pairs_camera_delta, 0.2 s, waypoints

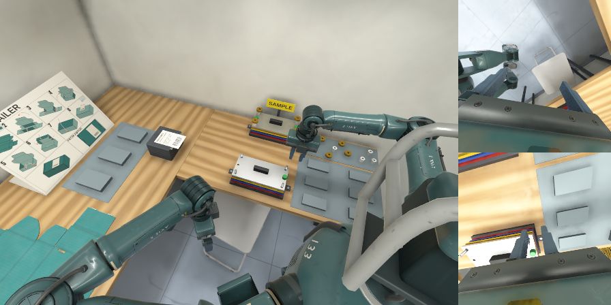R 262 17 889, -2 62 78, 95 25 -17, 27. L -75 221 665, -2 63 78, -30 -75 60, 110. Base. Camera 1654, 2 -63 -77

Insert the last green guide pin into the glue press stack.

R: position x=+30 y=-32 z=+31 rotation rx=+0.2 ry=+0.2 rz=-0.1 | base forward=+0 left=+0 turn_left=+0.0
